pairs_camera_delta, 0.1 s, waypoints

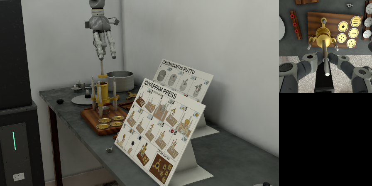R -182 -188 1806, 5 97 24, 41 20 -89, 5, tips 0 -16 175, 30 94 176, 0 13 177, -30 95 176. Base. Camera 1437, -3 -96 -29

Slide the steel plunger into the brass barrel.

position x=-2 y=+13 z=+3 rotation rx=-0.2 ry=+0.5 rz=+0.2 grip=-5 thumb thumb_x=+0 thumb_y=+18 thumb_z=-8 index index_x=+0 index_y=+0 index_z=+0 middle middle_x=+0 middle_y=-26 middle_z=-13 ring ring_x=+0 ring_y=+0 ring_z=+0 | base forward=+0 left=+0 turn_left=+0.0
